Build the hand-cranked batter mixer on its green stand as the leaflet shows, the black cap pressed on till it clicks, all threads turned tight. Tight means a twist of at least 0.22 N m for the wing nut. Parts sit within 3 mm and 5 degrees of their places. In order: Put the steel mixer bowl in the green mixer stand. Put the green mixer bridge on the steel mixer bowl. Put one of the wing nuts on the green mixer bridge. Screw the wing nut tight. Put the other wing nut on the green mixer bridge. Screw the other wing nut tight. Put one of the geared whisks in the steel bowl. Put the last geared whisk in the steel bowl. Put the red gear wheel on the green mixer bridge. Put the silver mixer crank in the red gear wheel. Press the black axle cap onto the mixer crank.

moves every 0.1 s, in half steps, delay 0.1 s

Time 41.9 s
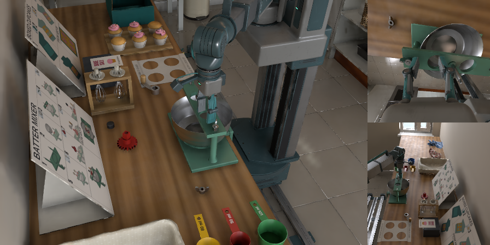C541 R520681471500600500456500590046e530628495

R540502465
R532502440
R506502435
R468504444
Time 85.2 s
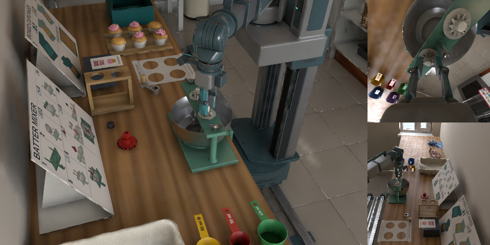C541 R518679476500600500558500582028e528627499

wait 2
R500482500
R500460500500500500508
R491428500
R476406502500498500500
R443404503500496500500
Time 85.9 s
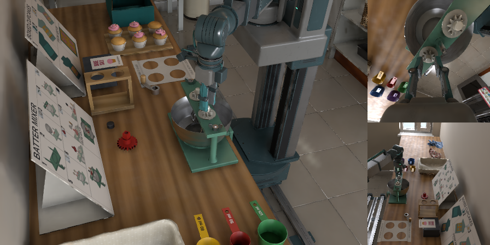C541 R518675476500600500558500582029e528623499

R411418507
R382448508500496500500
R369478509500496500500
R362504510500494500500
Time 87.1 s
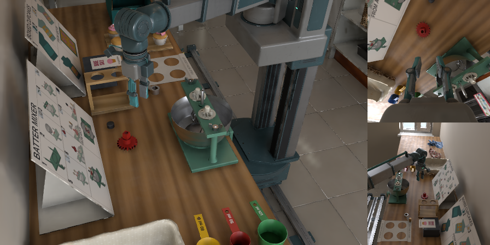C541 R467676479500600500552500586036e482623498

R447620503498496501500
R465604503498496501500
R480580501
R492550502
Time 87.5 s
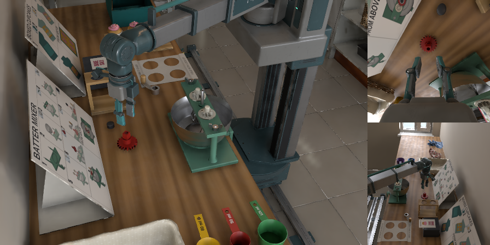C541 R457694480500600500550500587036e473639499

R498526501
hold
hold
hold
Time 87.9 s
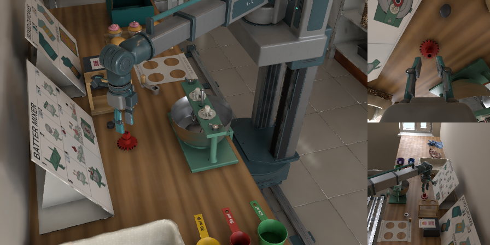C541 R456700480500600500549500587036e472644499

R500510500
R501522502
R502540504
R502550504
R501548502
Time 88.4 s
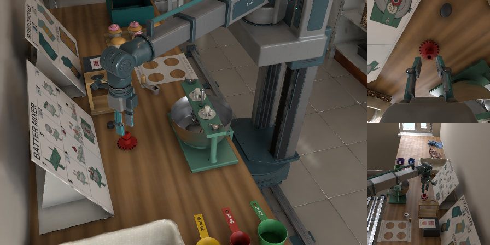C541 R456703480500600500549500587036e473647499

R500540500
R500526500501502502500
hold
hold
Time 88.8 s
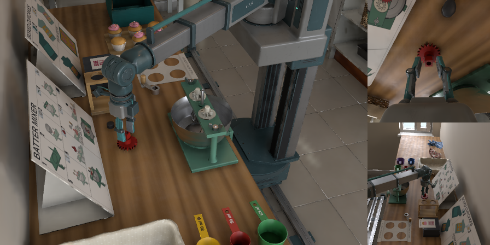C541 R457710480500600500550500587036e473652499

R500500500500500500472
hold
hold
hold
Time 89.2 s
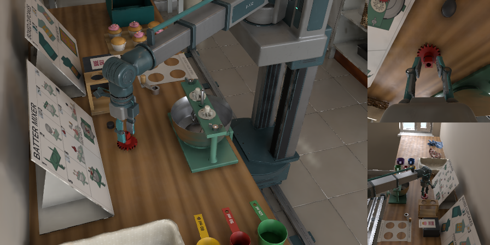C541 R457710480500600500550500587033e473653499

hold
hold
hold
hold
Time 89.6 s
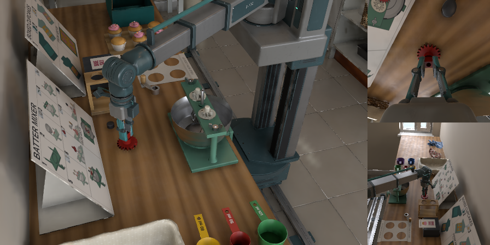C541 R457710480500600500550500587016e473653499

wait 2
R500482500
R503458501500504500500
R510424502500512500500
R524398503500524500500
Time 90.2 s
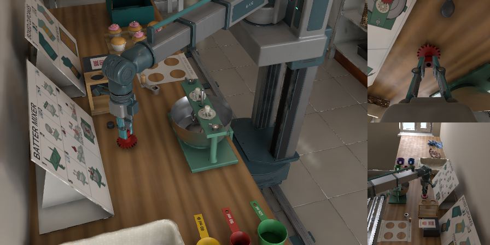C541 R457705480500600500552500586016e473649499

R543382504500532500500
R565378506500536500500
R583380510500538500500
R594386511500540500500
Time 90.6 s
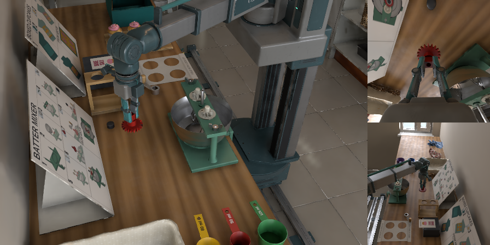C541 R463689481499600500564500577016e478637500

R604394512500540500500
R610402511502540499500
R616408513501540497500
R620414513501540497500
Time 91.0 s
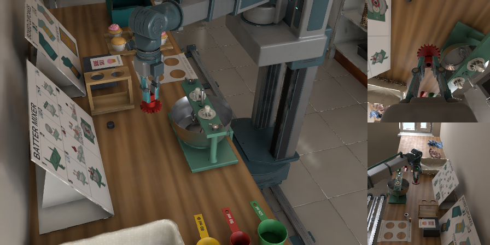C541 R479673483499600500579501562016e492622503

R625420513499540498500
R627428514500540500500
R630440514500538500500
R626456515500536500500
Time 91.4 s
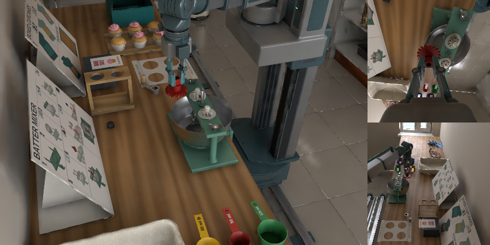C541 R501659485499600500591501541016e513609506

R601484512500530500500
R572506507500522500500
R539516504
R519512501501506497500
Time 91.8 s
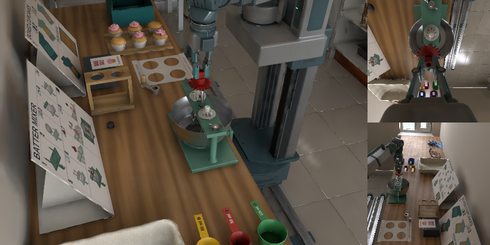C541 R514657487499600500596501529016e524608508

hold
hold
hold
hold
R498504501
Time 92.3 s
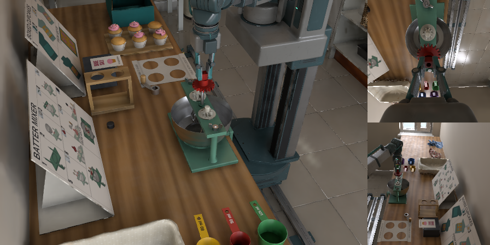C541 R515658487500600501596500527016e525609508

R498508501
R498512501
R500514500
R500516500
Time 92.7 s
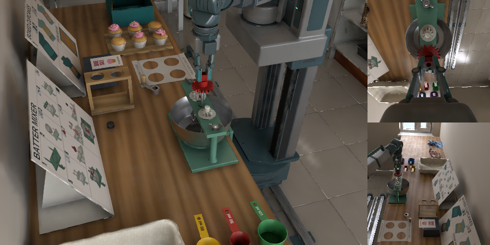C541 R515660487500600501596500527016e525611508

R500516500498500501500
R500514500
R500514500
R500514500
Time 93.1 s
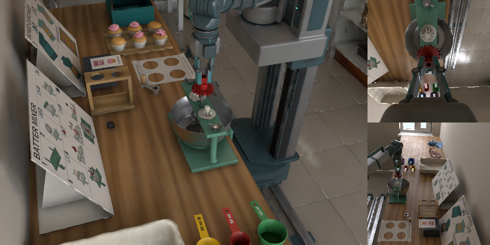C541 R515662487500600500596500527016e525612508

R500516500
R500516500
R500516500
R500514500
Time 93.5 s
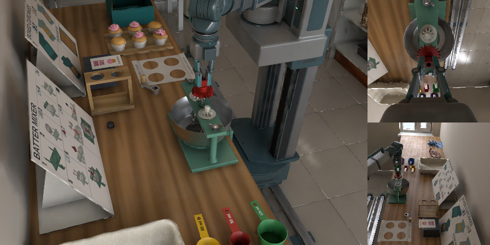C541 R515665487500600500596500527016e526614509

R500514500
R500514500
R500514500
R500514500
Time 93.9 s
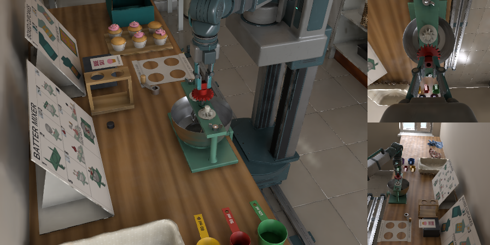C541 R515667487500600500596500527016e526616509

R500514500
R500516500
R500516500
R500516500
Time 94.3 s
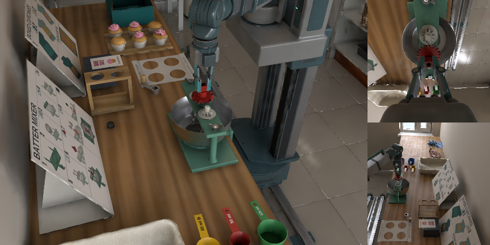C541 R515670487500600500596500527016e526619509

R500514500
R500514500
R500514500
R500514500
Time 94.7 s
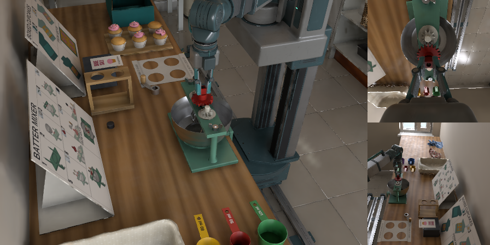C541 R515672487500600500596500527016e526620509

R500514500
R500514500
R500514500
R500512500
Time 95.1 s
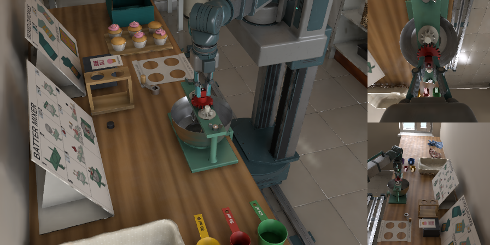C541 R515674487500600500596500527016e526622509

hold
hold
hold
R500502500500500500518
hold
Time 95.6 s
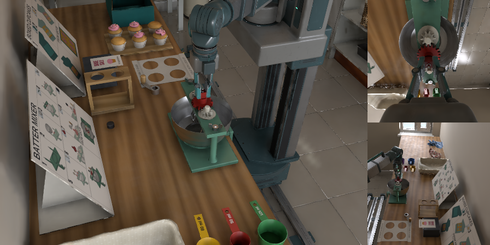C541 R515675487500600500596500527016e526623509

hold
hold
hold
hold
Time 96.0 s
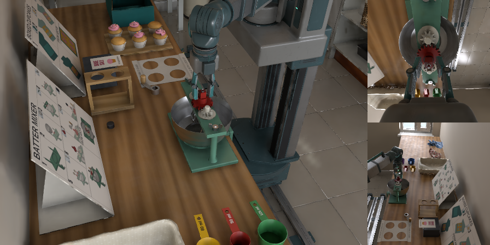C541 R515675487500600500596500527034e526623509

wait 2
R500478500
R498456501500498500514
R497432506500496500500
R489424517500494500500
R470442546500488500500
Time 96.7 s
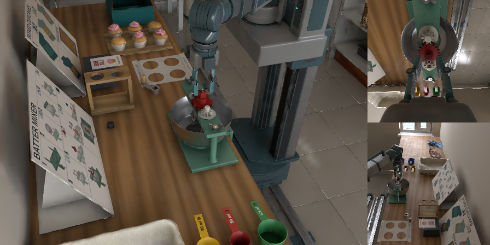C541 R515668487500600500596501528038e525616510

R450472576500484500500
R435508603502478499500
R428532616502476499500
R425548619500476500500
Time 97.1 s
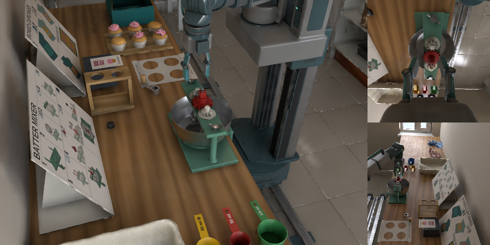C541 R509663496500600500594500535048e521614517

R424558617500476500500
R426566616501476502500
R427572614501476502500
R429576613501474502500
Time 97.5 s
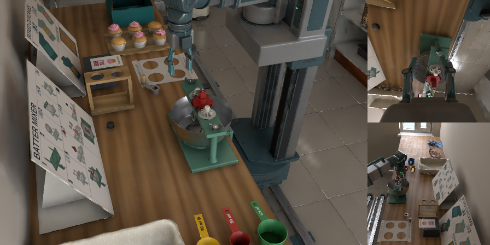C541 R497672514500600500588500547048e511621534

R430580612501474502500
R431584609501474502500
R434588606501476502500
R437594599500476500500
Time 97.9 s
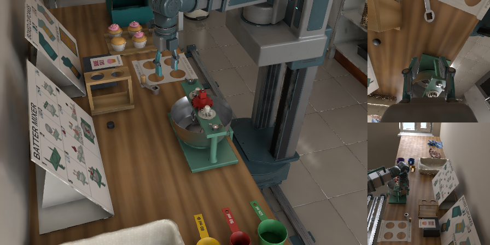C541 R486684531500600500581500558048e503631549

R442596587500478500500
R456586566500482500500
R472572545501486502500
R485546524
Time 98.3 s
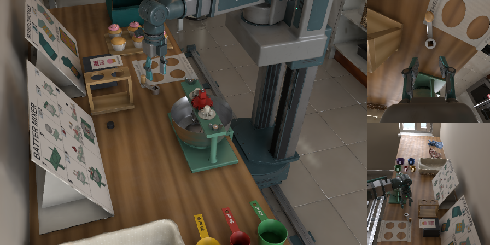C541 R476700547501600499573500569048e495646563

hold
hold
hold
hold
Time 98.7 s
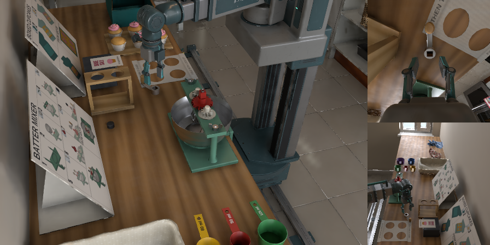C541 R475704549500600500571500570048e495648564

R503516501
R504530503
R505550504500502500500
R504560503
